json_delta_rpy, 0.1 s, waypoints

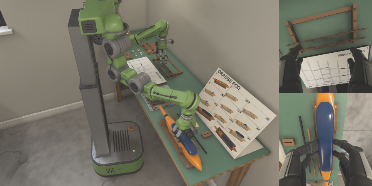R 374 -559 89, 1 0 -100, -97 -25 -1, 38, tips 18 -27 146, 18 27 146, -18 27 146, -18 -27 146. L 418 189 103, 0 0 -100, 0 -100 0, 126, tips 18 74 147, 18 -74 147, -18 -74 147, -18 74 147. Base. Camera 68 -1234 998, 9 75 -65, 99 -14 -2

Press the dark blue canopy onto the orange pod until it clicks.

{"right": {"position": {"x": -0.2, "y": -0.3, "z": -8.1}, "rotation": {"roll": 0.0, "pitch": 0.3, "yaw": -0.5}, "grip": 0.19, "thumb": {"thumb_x": 0.0, "thumb_y": 13.1, "thumb_z": -3.7}, "index": {"index_x": 0.0, "index_y": -16.9, "index_z": -4.9}, "middle": {"middle_x": 0.0, "middle_y": -18.1, "middle_z": -5.4}, "ring": {"ring_x": 0.0, "ring_y": 17.8, "ring_z": -5.0}}, "left": {"position": {"x": 0.2, "y": 0.6, "z": -0.1}, "rotation": {"roll": -0.1, "pitch": -0.1, "yaw": 0.0}}, "base": {"forward": 0.1, "left": -0.2, "turn_left": 0.0}}
